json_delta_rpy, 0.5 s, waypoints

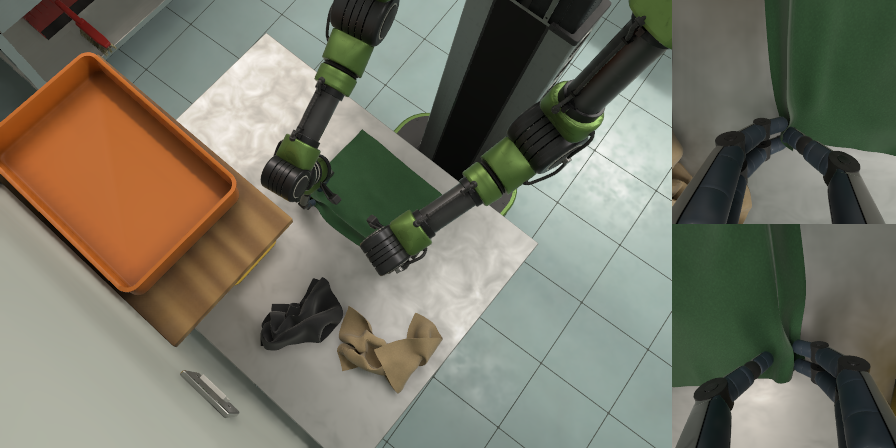R 418 -138 837, 1 0 -100, 100 -4 1, 21, tips 0 -20 146, 12 18 147, -12 18 147. L 420 103 850, 8 0 -100, -100 4 -8, 0, tips 0 8 145, 12 -5 146, -12 -3 146. Base. Camera 729 210 2141, -21 -19 -96, -66 75 0

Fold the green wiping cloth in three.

{"right": {"position": {"x": -7.3, "y": -0.1, "z": -1.7}, "grip": 0.00, "thumb": {"thumb_x": 0.0, "thumb_y": 10.8, "thumb_z": -0.1}, "index": {"index_x": 0.0, "index_y": -9.2, "index_z": -0.1}, "middle": {"middle_x": 0.0, "middle_y": -9.3, "middle_z": -0.1}}, "left": {"position": {"x": 0.3, "y": -0.1, "z": -0.1}, "thumb": {"thumb_x": 0.0, "thumb_y": -24.2, "thumb_z": -13.9}, "index": {"index_x": 0.0, "index_y": 18.7, "index_z": -9.7}, "middle": {"middle_x": 0.0, "middle_y": 18.2, "middle_z": -10.2}}, "base": {"forward": 0.1, "left": 0.0, "turn_left": 0.0}}
